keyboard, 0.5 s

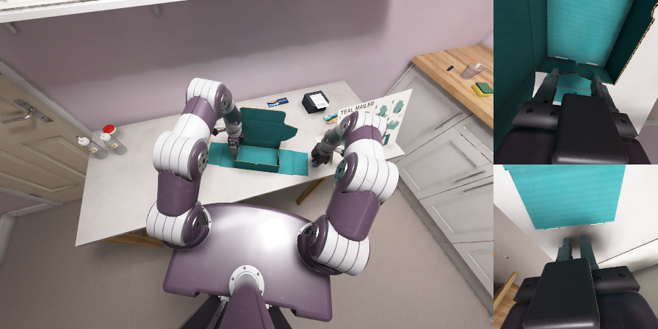R 365 820 443, 0 100 0, 6 0 100, 20. L -58 758 503, 0 100 0, -13 0 -99, 64. Base. Camera 844, 0 88 47, 100 0 0

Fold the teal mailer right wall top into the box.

R> f11
